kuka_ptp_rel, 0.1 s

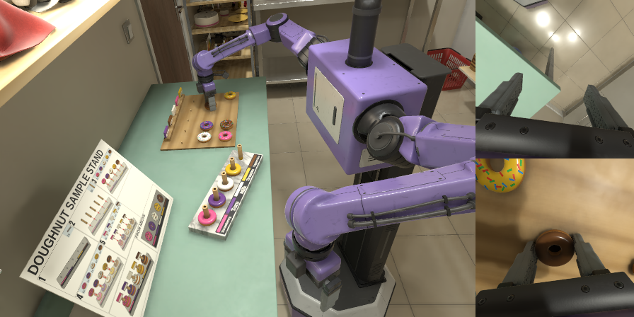R joints 137 85 27 91 -61 -88 18, 439 -546 23, 1 0 -100, -19 98 0, 56. L joints 31 125 146 127 89 89 -172, 334 440 171, 0 0 -100, -34 94 0, 94. Torso joints 777. Base. Camera 472 741 780, -7 -76 -65, -98 18 -10

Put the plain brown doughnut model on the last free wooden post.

R: PTP_REL {A1 2.08, A2 1.24, A3 1.18, A4 2.82, A5 0.69, A6 -4.37, A7 4.10}
R: GRIP(47.9)
